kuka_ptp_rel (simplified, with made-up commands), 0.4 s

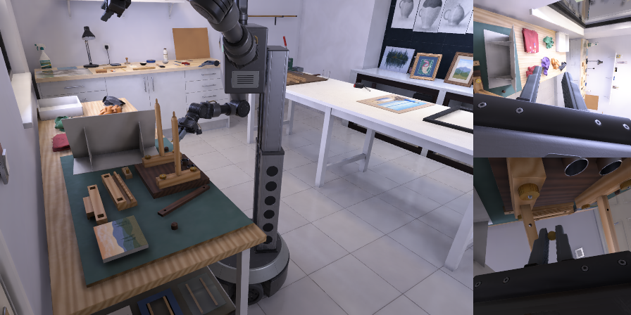R joints -12 3 -33 115 -22 -44 5, 363 72 151, 51 70 -49, -79 61 5, 13. L joints 150 60 -117 108 -42 25 0, 551 281 717, 60 -62 -50, 1 -63 78, 34. Torso joints 919. Base. Camera 218 1499 736, -10 -90 -43, -99 10 1

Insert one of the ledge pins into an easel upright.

R: PTP_REL {A1 -5.60, A2 -5.75, A3 5.00, A4 -3.46, A5 5.46, A6 4.04, A7 13.36}
R: GRIP(0.1)
